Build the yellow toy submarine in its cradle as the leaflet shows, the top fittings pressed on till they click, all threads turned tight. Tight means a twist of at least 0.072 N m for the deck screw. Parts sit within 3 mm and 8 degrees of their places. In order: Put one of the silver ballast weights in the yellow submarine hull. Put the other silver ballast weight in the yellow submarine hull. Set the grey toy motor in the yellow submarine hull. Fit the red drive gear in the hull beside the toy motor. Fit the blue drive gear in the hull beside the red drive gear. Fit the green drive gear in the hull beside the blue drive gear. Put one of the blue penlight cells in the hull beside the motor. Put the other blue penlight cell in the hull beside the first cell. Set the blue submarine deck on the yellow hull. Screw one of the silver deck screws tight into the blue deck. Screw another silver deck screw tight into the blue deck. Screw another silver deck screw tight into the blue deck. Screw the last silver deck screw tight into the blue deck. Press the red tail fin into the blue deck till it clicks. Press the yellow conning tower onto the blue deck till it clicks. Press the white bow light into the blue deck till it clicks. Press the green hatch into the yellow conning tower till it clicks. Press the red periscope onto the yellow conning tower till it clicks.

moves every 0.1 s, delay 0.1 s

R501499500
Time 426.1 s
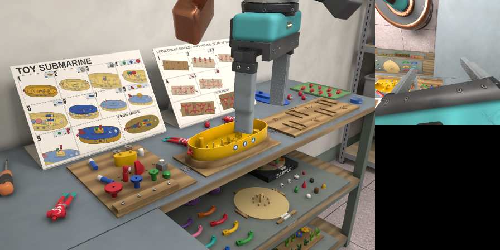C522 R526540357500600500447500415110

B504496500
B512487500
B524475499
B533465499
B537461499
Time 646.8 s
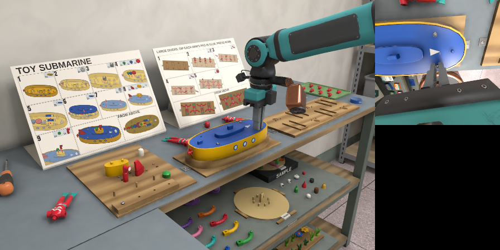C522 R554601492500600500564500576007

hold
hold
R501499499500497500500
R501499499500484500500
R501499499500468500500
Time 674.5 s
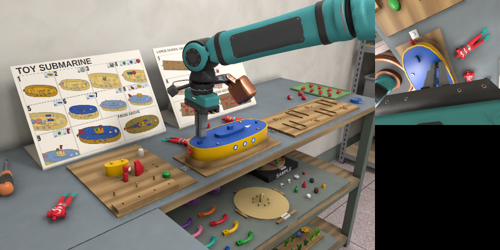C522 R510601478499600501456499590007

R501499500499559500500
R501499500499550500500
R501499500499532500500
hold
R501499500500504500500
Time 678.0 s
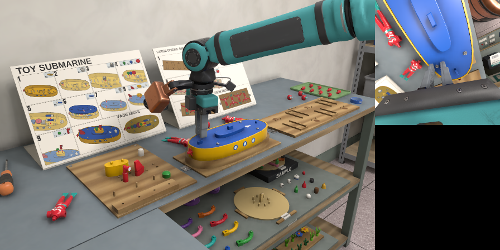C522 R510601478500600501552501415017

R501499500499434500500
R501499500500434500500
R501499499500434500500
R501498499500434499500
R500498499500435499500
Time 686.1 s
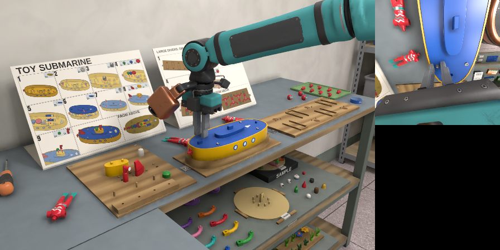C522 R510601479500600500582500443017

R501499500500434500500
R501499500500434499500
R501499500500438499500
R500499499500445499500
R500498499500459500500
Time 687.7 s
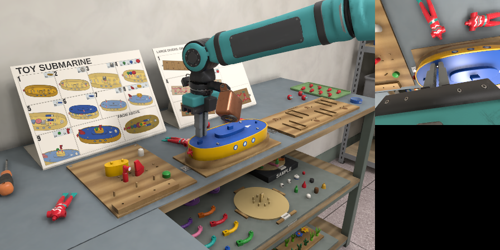C522 R510601479500600500571500571008

R501499499500542500500
R501499500500555500500
R500499500500562500500
R500499500500565500500
R500499500500566500500
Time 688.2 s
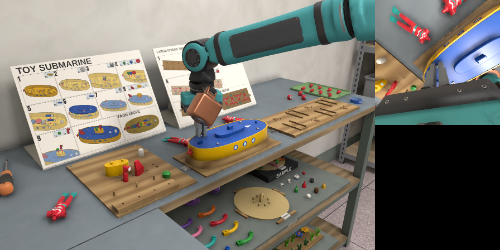C522 R510601478500600500599500515008

R501499499500566501500
R501499499501566501500
R501499499501566501500
R501499500501566500500
R501499500500566500500
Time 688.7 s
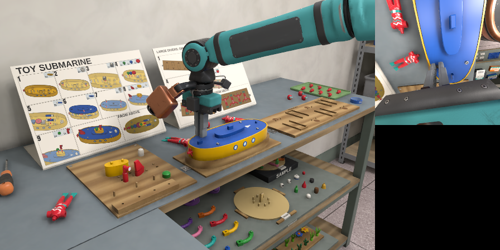C522 R510601478500600500564500423008

R501499500500566500500
R501499499501566500500
R501499499501566500500
R501499499501566500500
R501499500500566500500
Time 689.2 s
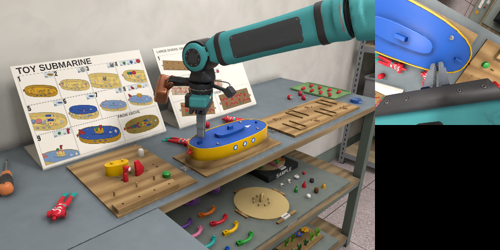C522 R510601478500600500467500406008

R501499500500566500500
R501499500500566500500
R501499499500566499500
R501499499500566499500
R501499499500566499500
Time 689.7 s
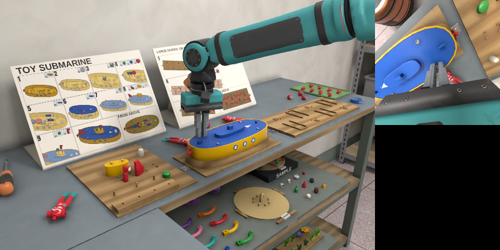C522 R510601479499600500402499480008

R501499500500566499500
R501499500500566499500
R501499500500566500500
R501499499500566500500
R501499499500566500500
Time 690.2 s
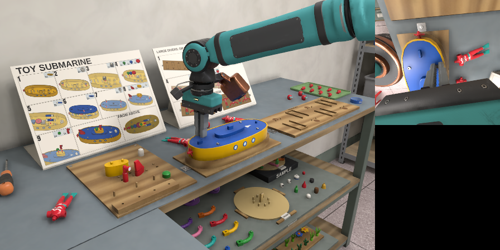C522 R510601479500600500432500573008

R501499499499566500500
R500499500499562500500
R500499500499555500500
R500499500500541500500
R501499499500523500500
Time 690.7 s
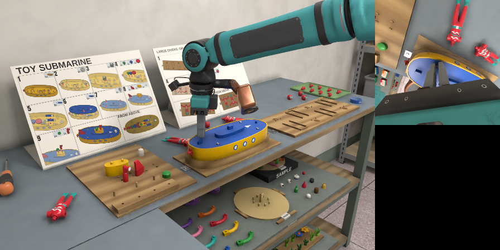C522 R510601479500600500523500597008

hold
hold
hold
R501499500500500500510
R501499500500500500509
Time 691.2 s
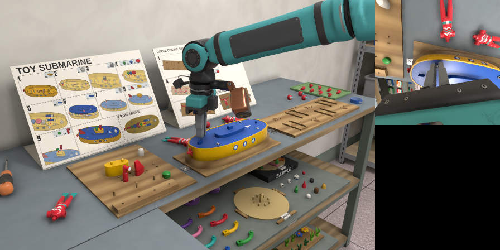C522 R510601478500600500542500591008

hold
hold
R500499499500497500500
R500499499500484500500
R500499499500468500500
R501498499500451500500
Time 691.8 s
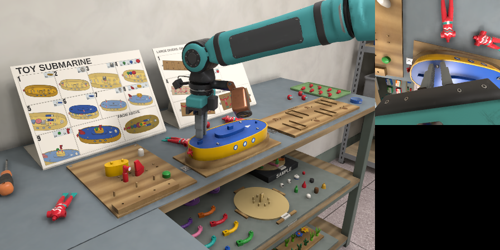C522 R510601479500600500537500593017

R501498499500441500500
R501498500500435500500
R501499500500434500500
R501499500500434500500
R501499499500434500500
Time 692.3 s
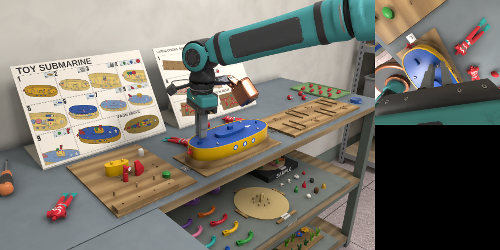C522 R510601479500600500452500588017

R501499499500434501500
R500499499500434501500
R501499499501434501500
R501498500501434500500
R501498499501434500500
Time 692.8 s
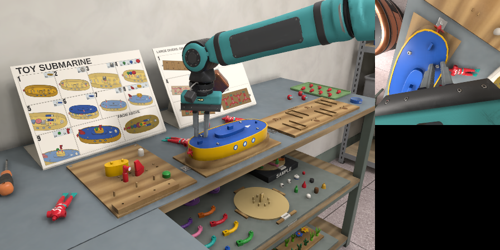C522 R510601478500600499400500504017

R500498500500434500500
R500499499500434501500
R501499500500434501500
R501499499500434500500
R501499500500434500500
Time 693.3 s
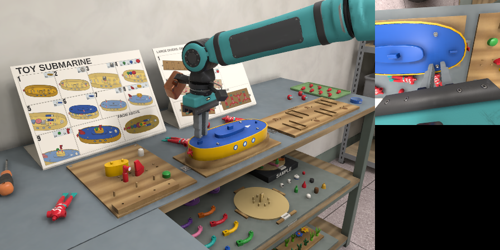C522 R510601478500600500445500417017

R500499499500434500500
R501499500499434500500
R501498499500434500500
R501499500500434500500
R501499499500434500500
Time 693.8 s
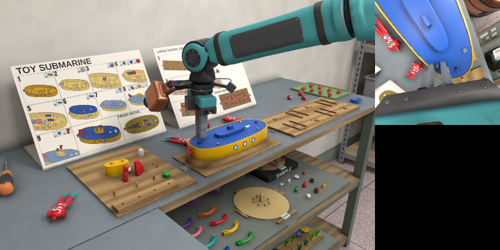C522 R510601479500600500543500410017

R501499500499434500500
R500499500499434500500
R500499500500434500500
R501499499500434500500
R501498499500435499500
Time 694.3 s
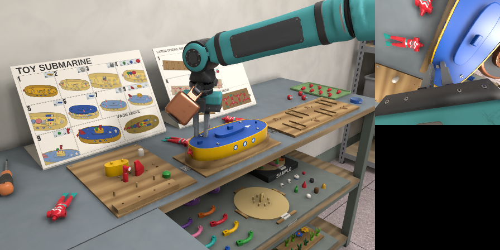C522 R510601479499600500600501491017

R501498499500441499500
R500499500500450499500
R501499499500469500500
R501499500500485500500
hold
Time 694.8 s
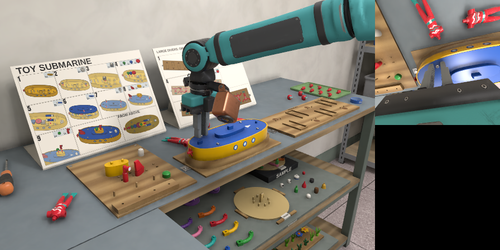C522 R510601479500600500573500568017

hold
hold
R500499499500501500484
hold
hold
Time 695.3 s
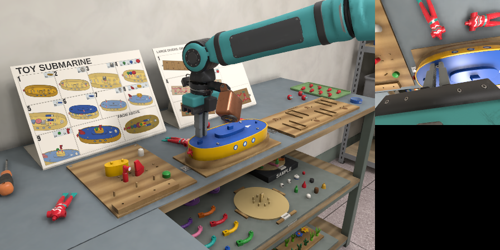C522 R510601479500600500571500570008

hold
R501499499500503500500
R501499499500516500500
R501499499500532500500
R501499499500549500500
R501499499500559500500
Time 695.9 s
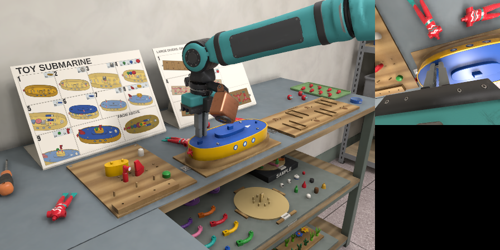C522 R510601479500600500582500557008

R501499499500564500500
R501499500500566500500
R501499500500566500500
R500499500500566500500
R500499500501566501500
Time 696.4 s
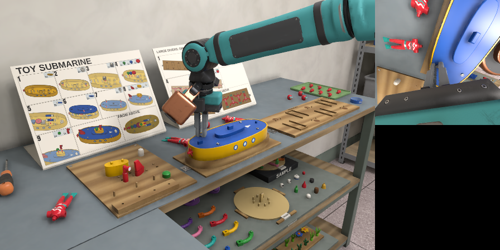C522 R510601478500600500593499465008

R500499499501566501500
R501499499501566501500
R501499499500566500500
R501499499500566500500
R501499500500566500500
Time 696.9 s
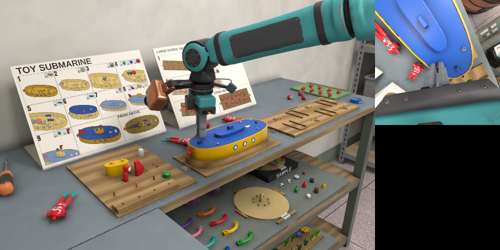C522 R510601478500600500518500402008

R501499500501566500500
R501499500501566500500
R501499499501566500500
R501499499500566500500
R501499499500566499500
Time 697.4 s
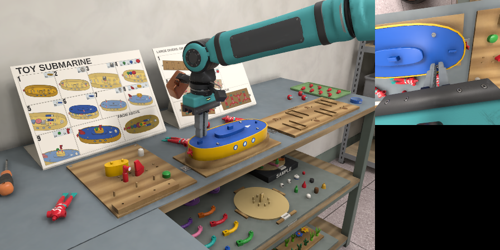C522 R510601478499600500425500434008

R500499500500566499500
R500499500500566499500
R501499500500566500500
R501499499500566500500
R501499499500566500500
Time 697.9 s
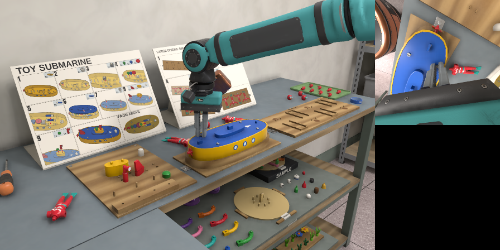C522 R510601478500600500405500531008

R501499499500566500500
R501499500500566500500
R501499500499566500500
R501499500499564500500
R501499500499559500500
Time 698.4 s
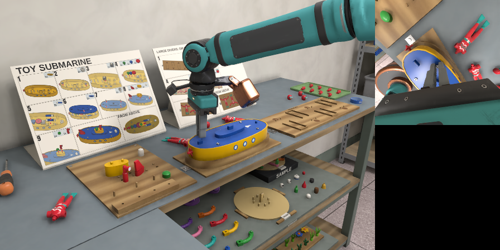C522 R510601478500600501477499597008

R501499500500550500500
R501499499500532500500
hold
hold
hold
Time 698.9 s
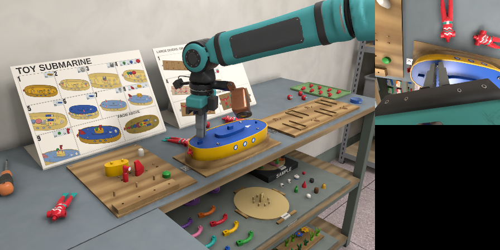C522 R510601478500600500542500591008

R501499500500500500510
R501499500500500500508
R500499500500497500500
R500498499500483500500
R501498499500466500500
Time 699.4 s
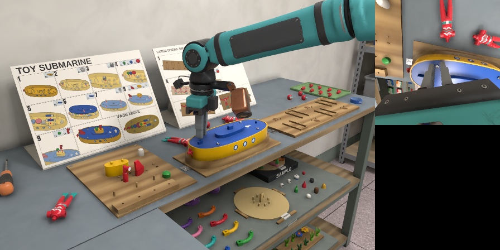C522 R510601479500600500542500591016

R501498499500449500500
R501499499500440500500
R500499499500435500500
R501499500500434500500
R501499500500433500500
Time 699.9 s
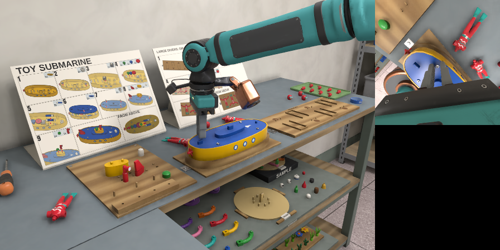C522 R510601478500600500469500595016

R501499500501433500500
R500499499501433500500
R501498499501434500500
R501499499500437500500
R501499499500443501500
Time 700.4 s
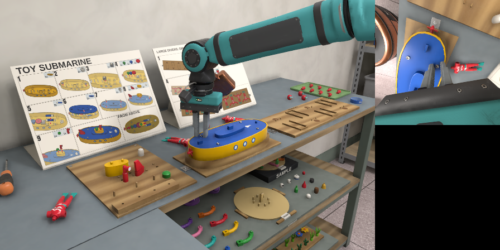C522 R510601478500600500402500522016

R500499499500459501500
R501498500500478501500
R501498500
R501499500500499500500
hold
